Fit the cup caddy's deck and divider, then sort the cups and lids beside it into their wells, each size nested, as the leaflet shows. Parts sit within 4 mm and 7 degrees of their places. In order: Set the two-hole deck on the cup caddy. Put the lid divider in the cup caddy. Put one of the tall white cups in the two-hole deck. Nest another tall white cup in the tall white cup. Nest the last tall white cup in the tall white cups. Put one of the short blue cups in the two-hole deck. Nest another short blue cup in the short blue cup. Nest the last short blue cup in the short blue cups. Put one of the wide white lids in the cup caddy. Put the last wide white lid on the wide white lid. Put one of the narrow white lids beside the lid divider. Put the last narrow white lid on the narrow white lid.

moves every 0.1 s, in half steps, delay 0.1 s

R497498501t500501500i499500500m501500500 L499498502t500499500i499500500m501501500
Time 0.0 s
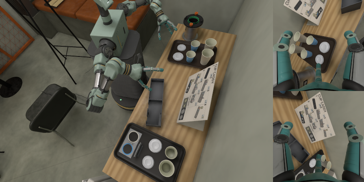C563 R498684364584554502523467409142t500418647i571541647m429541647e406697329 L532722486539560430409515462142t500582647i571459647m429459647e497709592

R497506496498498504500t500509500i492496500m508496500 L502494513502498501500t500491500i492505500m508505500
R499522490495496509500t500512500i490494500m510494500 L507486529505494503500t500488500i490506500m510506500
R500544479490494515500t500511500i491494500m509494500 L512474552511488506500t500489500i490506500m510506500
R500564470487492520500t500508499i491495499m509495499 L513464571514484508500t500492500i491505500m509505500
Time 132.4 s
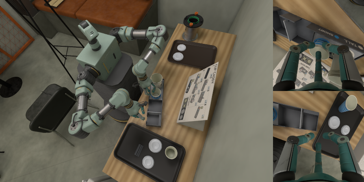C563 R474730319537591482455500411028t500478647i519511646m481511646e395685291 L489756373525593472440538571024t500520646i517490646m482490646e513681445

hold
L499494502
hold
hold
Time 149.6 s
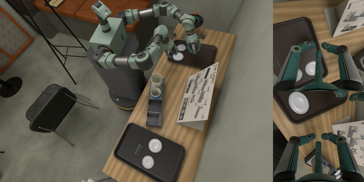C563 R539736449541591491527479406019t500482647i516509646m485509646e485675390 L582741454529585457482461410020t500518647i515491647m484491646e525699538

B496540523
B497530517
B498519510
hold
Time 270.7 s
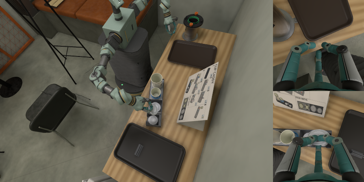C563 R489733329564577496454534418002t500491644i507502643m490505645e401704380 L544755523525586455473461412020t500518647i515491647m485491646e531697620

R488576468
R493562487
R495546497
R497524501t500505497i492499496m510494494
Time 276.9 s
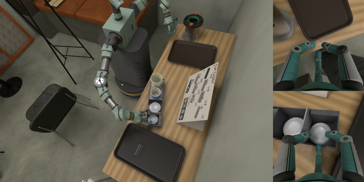C563 R483772325572569507467542415044t500470646i526515647m474515646e401720379 L544755523525586455473461412020t500518647i515491647m485491646e531698620

hold
hold
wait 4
R493488505500502500500
R486476508
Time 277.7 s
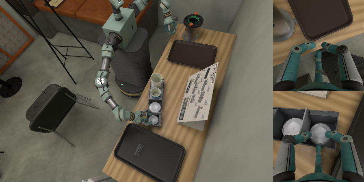C563 R483772325572569507467542415044t500470646i526515647m474515646e401720379 L544755523525586455473461412020t500518647i515491647m485491646e530698620

R486458508
R490440506
R488418500
R480406498
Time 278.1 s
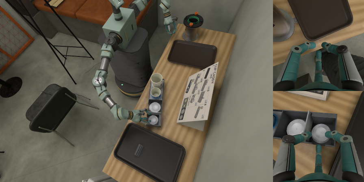C563 R481766325572569506467542416044t500470646i526515647m474515646e398718379 L543755523525586455473461412020t500518647i515491647m485491646e530698620

R462404490
R442412484
R434426482
R439440482
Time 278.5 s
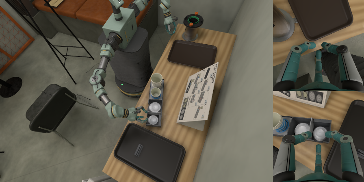C563 R475750323572569506467542416044t500470646i526515647m474515646e396714380 L544755523525586455473461412020t500518647i515491647m485491646e530698620

R454454488
R466468491
R481482497
hold
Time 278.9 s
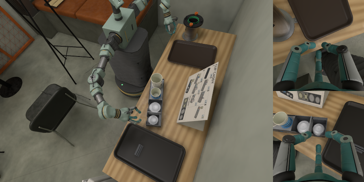C563 R466741320572569506467542416044t500470646i526515647m474515646e394712380 L543755523525586455473461412020t500518647i515491647m485491646e531698620

R498494504
hold
hold
hold
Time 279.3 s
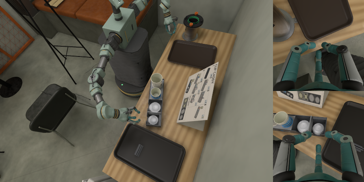C563 R465740320572569506467542416044t500470646i526515647m474515646e394711380 L544755523525586455473461412020t500518647i515491647m485491646e531698620

hold
hold
hold
hold
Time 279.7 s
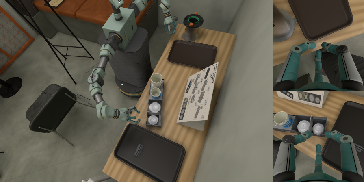C563 R465740320572569506467542416044t500470646i526515647m474515646e394711380 L544755523525586455473461412020t500518647i515491647m485491646e530698620

hold
hold
hold
hold
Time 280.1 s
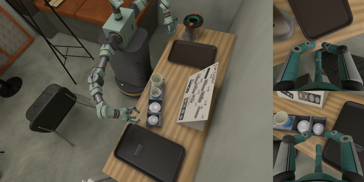C563 R465740320572569506467542416044t500470646i526515647m474515646e394711380 L544755523525586455473461412020t500518647i515491647m485491646e530698620

done
